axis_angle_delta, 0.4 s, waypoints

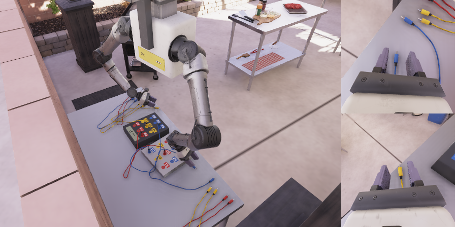R -42 -175 59, -56 69 -46, 78 63 0, 44. L 146 375 63, -17 69 -70, 97 24 0, 44. Base. Camera 768 846 1163, -50 -53 -68, -71 70 -2

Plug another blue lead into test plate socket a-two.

right position: 0.0 0.0 -0.4
left position: 0.1 -0.1 0.0
base: 0.0 0.0 0.0
